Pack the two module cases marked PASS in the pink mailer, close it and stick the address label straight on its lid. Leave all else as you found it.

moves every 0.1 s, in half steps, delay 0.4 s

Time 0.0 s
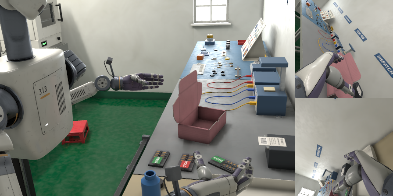C521 R537607417527487595596509474096t515488623i521606624m504606625r487607622l472604602e425644381 L499609584584499446447492416096t515512623i521394624m504394625r487393622l472396602e370632567

hold
R500496500 L500496500
R500486500e500486500 L500486500e500486500
R500472500e500470500 L500472500e500470500
R500458500e500458500 L500458500e500458500
R500448500e502452498 L500448500e502458502
R500444500e503452495 L500444500e504458501
R500448500e502452498 L500448500e502456502
R500454500e500454500 L500454500e500454500
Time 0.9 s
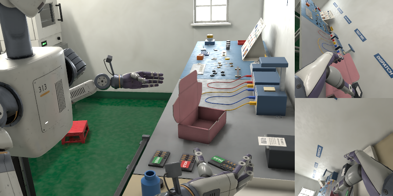C521 R538602417527487595596509474096t515488623i521606624m504606625r487607622l472604602e425639381 L499604584584499446447492416096t515512623i521394624m504394625r487393622l472396602e370627567

R500456500e498456502 L500458500e500454500
R500458500e498456502 L500458500e500454500
R500456500e500456500 L500456500e500456500
R500458500e500456500 L500456500e500456500
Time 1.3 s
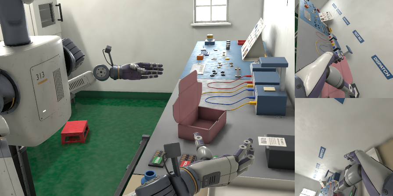C521 R538591417527487595596509474096t515488623i521606624m504606625r487607622l472604602e425630380 L499593584584500446447492416096t515512623i521394624m504394625r487393622l472396602e371619567

R500454500e500454500 L500454500e500456500
R500458500e500456500 L500458500e500456500
R500458500e500456500 L500458500e500456500
R500466500e497460503 L500466500e498454498
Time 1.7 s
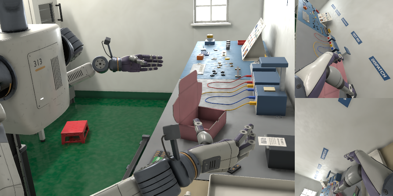C521 R538583417527487595596509474096t515488623i521606624m504606625r487607622l472604602e425621380 L499586584584499446447491416096t515512623i521394624m504394625r487393622l472396602e370609567

R500478500e497470505 L500478500e495462497
hold
R500498500 L500498500
hold
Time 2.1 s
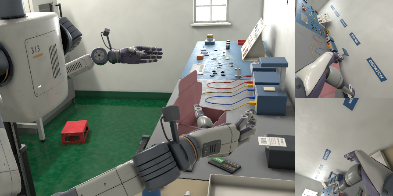C521 R538575417527487595596509474096t515488623i521606624m504606625r487607622l472604602e425612380 L499577584584499446447492416096t515512623i521394624m504394625r487393622l472396602e370600567

hold
hold
hold
B500503504
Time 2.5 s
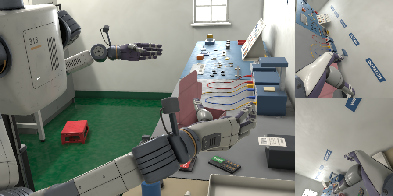C521 R538573417527487595596509474096t515488623i521606624m504606625r487607622l472604602e425610381 L499575584584499446447491416096t515512623i521394624m504394625r487393622l472396602e370598566

B500508513
B500516525
B500523537
B500531547
B502537556
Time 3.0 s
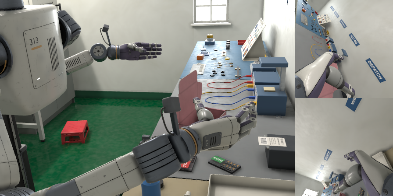C521 R539573420525486596597509476096t515488623i521606624m504606625r487607622l472604602e427610382 L498575586585499448448492415096t515512623i521394624m504394625r487393622l472396602e369598567

B504543565
B506547572
B509550575
B512552579
